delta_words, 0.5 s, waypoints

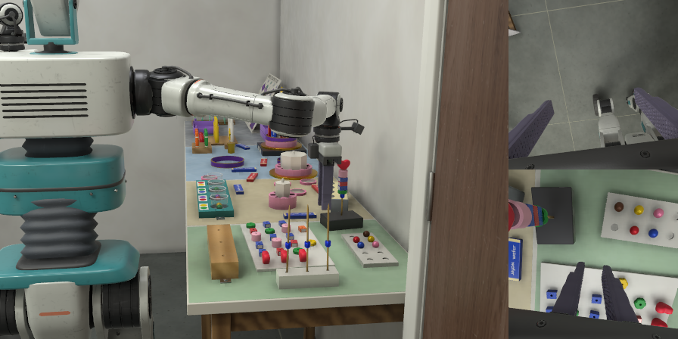R 183 462 1482, -1 100 0, 12 0 -99, 28. L -655 244 1643, 0 100 0, 99 0 13, 128. Base. Camera 556, 0 24 97, 100 0 0

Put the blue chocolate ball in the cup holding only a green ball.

R right 71 down 13 near 89 tipaway 0 L right 0 B500500500
